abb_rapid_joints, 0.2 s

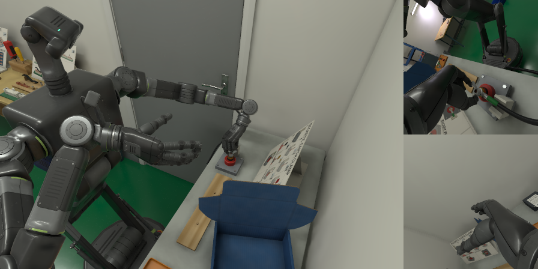R joints 79 36 -47 135 -141 82 -33, 424 -16 565, 40 90 -13, 90 -42 -14, 96, tips 15 -12 123, 21 106 124, 4 106 125, -13 107 122, -28 104 102. L joints 36 54 -28 63 95 -103 -129, 406 431 100, 17 -12 -98, 54 84 -1, 14, tips 15 -26 124, 15 -67 125, 6 -43 74, -10 -41 66, -22 -39 60. Torso joints 386. Base. Camera 678 -413 962, -34 67 -66, 89 45 0
T_ROB_R: MoveAbsJ [78.9,36.0,-47.2,135.4,-141.0,81.8,-32.7], vmax, fine, tool0;
T_ROB_R: g_MoveTo 96.0;
T_ROB_R: Set_thumb [14.9,-12.1,123.1];
T_ROB_R: Set_index [21.1,105.6,124.2];
T_ROB_R: Set_middle [3.9,106.3,125.3];
T_ROB_R: Set_ring [-12.5,106.7,121.6];
T_ROB_R: Set_little [-28.1,104.3,102.2];
T_ROB_L: MoveAbsJ [35.9,53.8,-28.3,63.4,94.9,-103.2,-129.2], vmax, fine, tool0;
T_ROB_L: g_MoveTo 14.1;
T_ROB_L: Set_thumb [15.0,-25.8,124.4];
T_ROB_L: Set_index [15.0,-66.7,125.3];
T_ROB_L: Set_middle [6.5,-43.3,73.8];
T_ROB_L: Set_ring [-9.5,-40.6,66.3];
T_ROB_L: Set_little [-21.6,-38.8,59.7];
Set_torso [385.8];
Set_base [0.0,0.0,0.0];

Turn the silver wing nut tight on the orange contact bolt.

T_ROB_R: Set_thumb [14.9,-12.0,123.1];
T_ROB_L: MoveAbsJ [31.3,55.9,-24.9,67.9,97.1,-97.6,-120.7], vmax, fine, tool0;
T_ROB_L: g_MoveTo 12.3;
T_ROB_L: Set_thumb [13.0,-27.8,124.4];
T_ROB_L: Set_index [15.0,-66.7,125.1];
T_ROB_L: Set_middle [6.4,-43.2,73.8];
T_ROB_L: Set_little [-21.4,-38.8,59.7];
